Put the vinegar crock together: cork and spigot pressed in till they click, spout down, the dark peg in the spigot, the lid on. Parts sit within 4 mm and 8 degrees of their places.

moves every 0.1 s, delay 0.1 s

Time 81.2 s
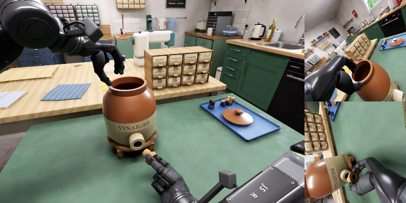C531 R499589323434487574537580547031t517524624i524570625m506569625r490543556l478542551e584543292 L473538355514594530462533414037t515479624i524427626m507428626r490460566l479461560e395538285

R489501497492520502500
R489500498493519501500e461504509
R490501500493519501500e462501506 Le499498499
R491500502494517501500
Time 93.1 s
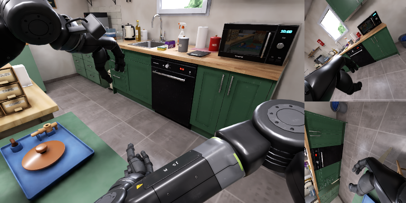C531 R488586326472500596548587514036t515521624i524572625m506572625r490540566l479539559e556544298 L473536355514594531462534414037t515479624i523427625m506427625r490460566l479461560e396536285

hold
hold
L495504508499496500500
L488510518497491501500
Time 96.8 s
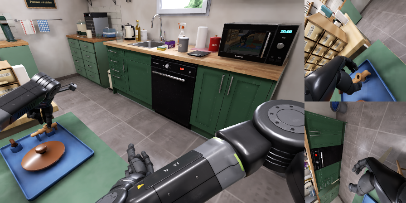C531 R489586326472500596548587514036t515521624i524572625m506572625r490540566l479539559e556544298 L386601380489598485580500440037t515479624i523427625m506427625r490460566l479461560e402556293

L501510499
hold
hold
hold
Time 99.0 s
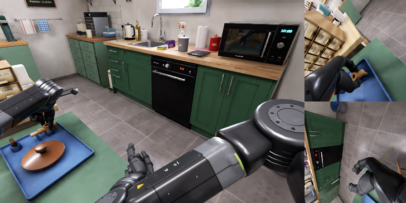C531 R489586326472500596548587514036t515521624i524572625m506572625r490540566l479539559e556544298 L386605380489598485580500440020t515472624i524439625m506435626r490460561l479460556e402557293

R505494499500506508500 L501488499r500500497l500500498
R507492499500508512500 L501482498
R509490499500510515500 L501478498501503500500r499499498l500500498
R511489499500511517500e507496499 L501474498501508500500
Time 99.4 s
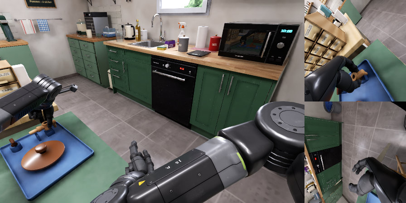C531 R491584326480498598539592510036t515521624i524572625m506572625r490540566l479539559e557545298 L386601380489598486580500440020t515472624i523439625m506435625r491460558l479460554e402555293

R511488499500512518500e506490498 L504472497500513500500
R511488499500512518500e507484497 L510474494500516500500t501487497r500499499l500499498
R510488500500512518500e507486497 L518479491500518500500
R511488500499512518500e510491498 L523486487500519500500t501486496m499507497r500499499
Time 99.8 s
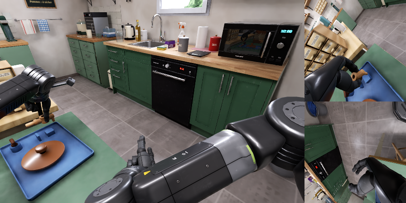C531 R495580326497495600518598505036t515521624i524572625m506572625r490540566l479539559e560543297 L388592379487598488569500427019t515472624i523439625m506435625r490459557l478459552e398552290

R511487500499512519500e510489497 L527491485500520500500r500499499
R511488500500512519500e510490497 L531495483500520500500m500508497
R511487500500512518500 L533496483500520499500t501484496i499506499m500509497r500499499
R510488499500512518500e509492497 L533496482499519499500t501484495i499507498
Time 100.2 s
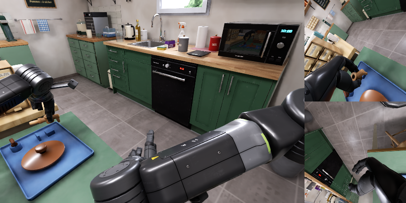C531 R500575327513497599494600504036t515521624i524572625m506572625r490540566l479539559e563538296 L398589374484598492548501412019t516471624i523439625m506435625r490458556l478459551e390551283

R511488500499512518500e510490496 L532497482499519500500t501483495
R511487501500512518500 L534496482500520500500m500510496
R511486500500512518500 L533496482500519500500
R511487500500512518500e512493496 L533496482500519499500
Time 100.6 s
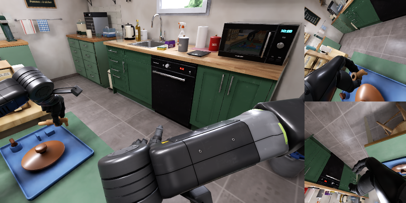C531 R504571327529502596471596506036t515521624i524572625m506572625r490540566l479539559e567535295 L410588368482598496524501403019t516471624i523439625m506435625r490457556l478459551e385552279

R511487500500512518500e511488494 L533497483499519499500
R511486501500512518500e512492495 L533496483500520499500
R511486500500512518500e512499497 L533496482500520500500
R512487501499512518500 L533497482500519500500
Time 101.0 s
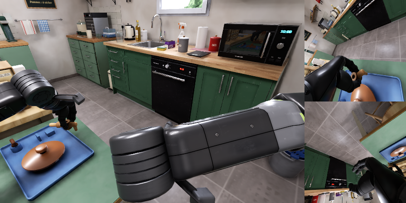C531 R508567327542511590451586512036t515521624i524572625m506572625r490540566l479539559e572533293 L422587362482598500498500400019t516471624i523439625m507435625r490457556l478459551e383552276

R512487501500512518500 L533496483499519500500e498496497
R512487501500512518500 L533496482499519500500
R512486500500512518500 L532496482500520500500
R512486500500512518500 L533497482500520500500
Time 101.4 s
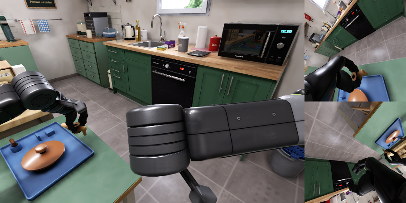C531 R513563328552523582435573521036t515521624i524572625m506572625r490540566l479539559e577534292 L434586356482598504473499404019t516471624i523439625m507435625r490457556l478459551e382551275

R513485500500512518500 L532497483500520499500
R515484501500512518500 L533496483500519499500
R517482501499512518500 L533496482500519500500
R519481501500512518500 L533496482500519500500
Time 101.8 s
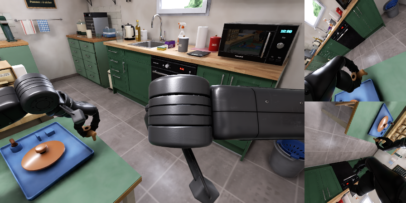C531 R518558328557537574423556532036t515521624i524572625m506572625r490540566l479539559e583535291 L446586350485598509450500414019t516471624i523439625m507435625r490457556l478459551e382552275

R520480501500512518500 L533497482499520500500
R520480501500512518500 L533497482499520500500
R520479501500512518500 L532497483500519500500e506498507
R521479501500512518500 L532497483500519499500
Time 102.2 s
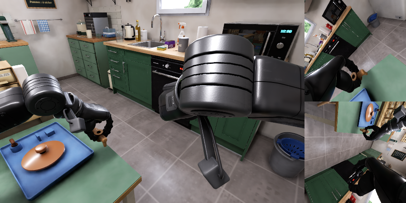C531 R525551328558551564418537544036t515521624i524572625m506572625r490540566l479539559e590536288 L459585343487598512429499429019t516471624i523439625m507435625r490457556l478459551e384552277

R521479501500512518500 L533496482500519499500
R521479501499512518500 L533496482500520500500
R521480502499512518500 L533496482500520500500
R521481503500512518500 L532497483500519500500
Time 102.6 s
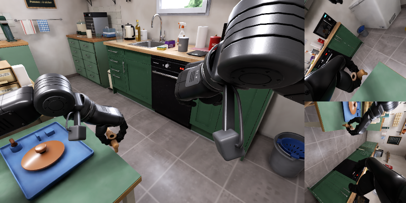C531 R532544329553564555420518557036t515521624i524572625m506572625r490540566l479539559e596537285 L471584337491598515414500450019t516471624i523439625m507435625r490457556l478459551e387552281

R521483505500513518500 L532497483499519500500
R521484506500513518500e515501490 L532497483499519500500
R520486507500512518500 L532496483500520500500e517499514
R520487508500512518500 L532497482500520499500e519499514
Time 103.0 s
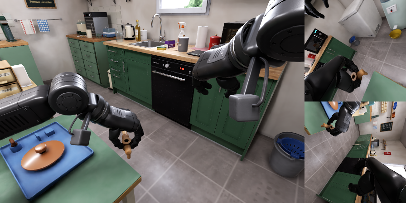C531 R539538330545576546428500569036t515521624i524572625m506572625r490540566l479539559e602538282 L483583331495599516404499473019t516471624i523439625m507435625r490457556l478459551e392552286

R519488509500512518500 L532496482500520499500e520499514
R519490511500512518500 L532497483500519500500
R518492512500512518500 L531497484500519500500
R518493514500512518500 L532497483500519500500
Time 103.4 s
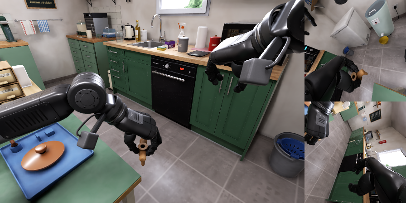C531 R546535334532586540442484580036t515521624i524572625m506572625r490540566l479539559e607540279 L495582325499599517400499498019t516471624i523439625m507435625r490457556l478459551e400552291

R518495514500512518500 L532497482500520499500
R518496515500512518500 L531497482500520499500
R518497517500512518500 L531497483500519500500
R517498518500512518500 L531496483500519500500e532499513
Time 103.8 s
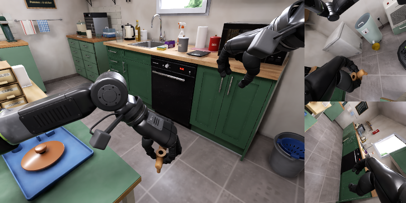C531 R552534340516592536460473588036t515521624i524572625m506572625r490540566l479539559e610544277 L507582318504599516403500524019t516471624i523439625m507435625r490457556l478459551e409553297

R515500519500512517500 L530497484500518500500e532499512
R514501518500511516500 L527497485500517500500e530500510
R511501515500509513500e500513502 L522498488500514499500e526502508
R509500511500507510500 L516497490500511499500
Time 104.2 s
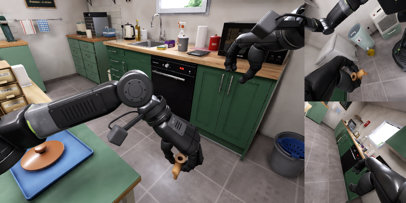C531 R558534347501594534481467592036t515521624i524572625m506572625r490540566l479539559e611547276 L518581312507599515411500546019t516471624i523439625m507435625r490457556l478459551e421553301

R504500506500504506500 L510499493500507500500t500484495i499506498m499511495
hold
L500499498500501500500
hold
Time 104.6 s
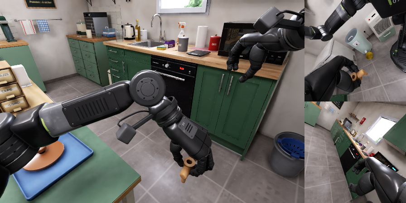C531 R559535350495594534488466593036t515521624i524572625m506572625r490540566l479539559e611550276 L522581310509599514415500553019t515471624i523439625m506436625r490457556l478459551e427553303

hold
R499499499500500500500
hold
R498498499 L498499500
R497498499
hold
L498499499
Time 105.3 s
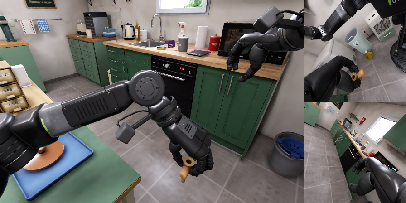C531 R559534350495594534488466593036t515521624i524572625m506572625r490540566l479539559e611550276 L522580311509599514415500553019t515471624i523439625m506436625r490457556l478459551e426553303

hold
hold
B500501502
B500502507
B500504514
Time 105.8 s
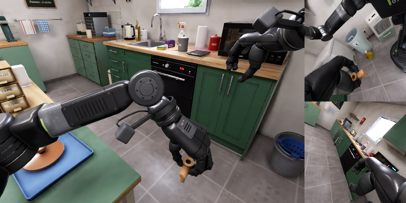C531 R559535350495594534488466593036t515521624i524572625m506572625r490540566l479539559e611550276 L522581311509599514415500553019t515471624i523439625m506436625r490457556l478459551e426553303

B500507522
B499510530
B499513538
B499515545
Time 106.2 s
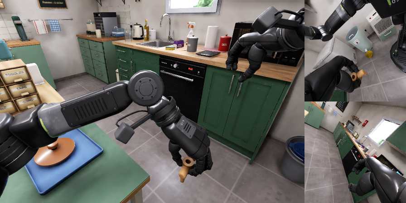C531 R559535350495594534488466593036t515521624i524572625m506572625r490540566l479539559e611550276 L521581311509599514415500553019t515471624i523439625m506436625r490457556l478459551e426553303

B499517552
B498518558
B498520563
B498522569
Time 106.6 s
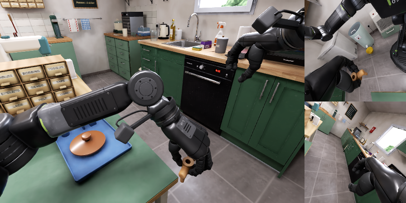C531 R559535350495594534488466593036t515521624i524572625m506572625r490540566l479539559e611550276 L521581311509599514415500553019t515471624i523439625m506436625r490457556l478459551e426553302

B498524574
B498525578
B497526582
B497527584
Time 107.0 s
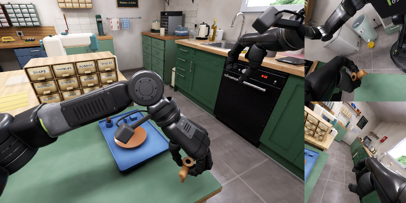C531 R559535350495594534488466593036t515521624i524572625m506572625r490540566l479539559e611550276 L521581311509599514415500553019t515471624i523439625m506436625r490457556l478459551e426553302

B497528586
B497528587
B497528587
B497528588
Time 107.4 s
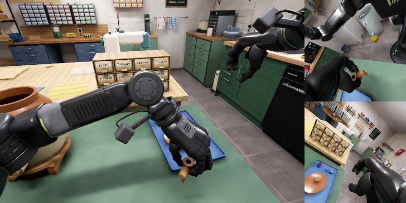C531 R559534350495594534488466593036t515521624i524572625m506572625r490540566l479539559e611550276 L522580310509599514415500553019t515471624i523439625m506436625r490457556l478459551e426553302

B497528587
B497527585
B497526582
B497525579
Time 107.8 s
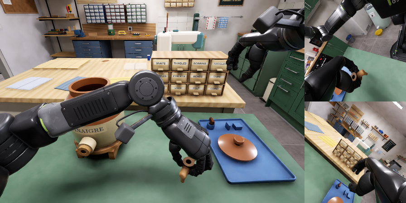C531 R559534350495594534488466593036t515521624i524572625m506572625r490540566l479539559e612550276 L522580310509599514415500553019t515471624i523439625m506436625r490457556l478459551e426553302

B498524575
B498523572
B498522567
B498520561
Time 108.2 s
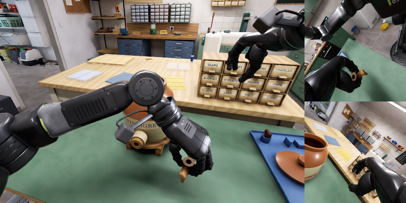C531 R559534350495594534488466593036t515521624i524572625m506572625r490540566l479539559e611550276 L522580311509599514415500553019t515471624i523439625m506436625r490457556l478459551e426553303

B499518555
B499515549
B499513541
B499511535
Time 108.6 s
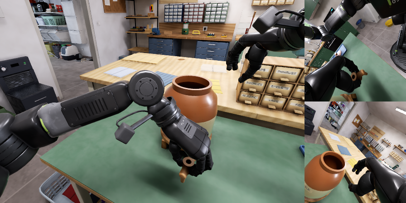C531 R559534350496594534488466593036t515521624i524572625m506572625r490540566l479539559e612550276 L522580311509599514415500553019t515471624i523439625m506436625r490457556l478459551e427553303

B500509526
B500506519
B500503511
hold
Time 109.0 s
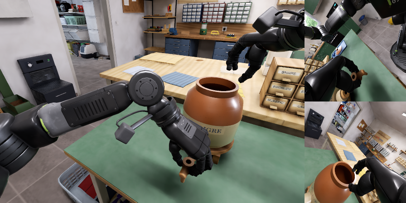C531 R559534350496594534488466593036t515521624i524572625m506572625r490540566l479539559e612550276 L522580311509599514415500553019t515471624i523439625m506436625r490457556l478459551e427553303

hold
hold
hold
hold
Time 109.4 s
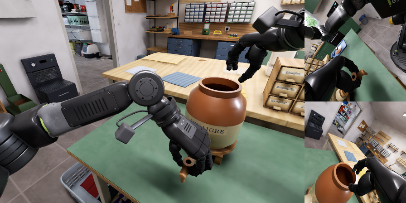C531 R559535350495594534488466593036t515521624i524572625m506572625r490540566l479539559e611550276 L522581311509599514415500553019t515471624i523439625m506436625r490457556l478459551e426553303

R497508498 L501506502
R497518496 L504514504501499500500
R497525496 L507521508501498501500
R497524496500499500500 L509521510501498501500
